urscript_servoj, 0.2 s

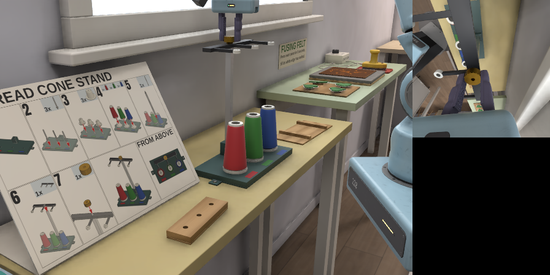R joints 59 20 35 97 -35 78 75, 460 -249 316, 0 0 -100, 89 -45 0, 26. Torso joints 503. Camera 504 806 420, 0 -95 -32, -100 0 -1
servoj([1.0216, 0.3575, 0.6150, 1.6975, -0.6090, 1.3613, 1.3096])
rq_move(161)
set_torso([0.503])

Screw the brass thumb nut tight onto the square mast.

servoj([0.9574, 0.3399, 0.5098, 1.6997, -0.5563, 1.3546, 1.7265])
rq_move(254)
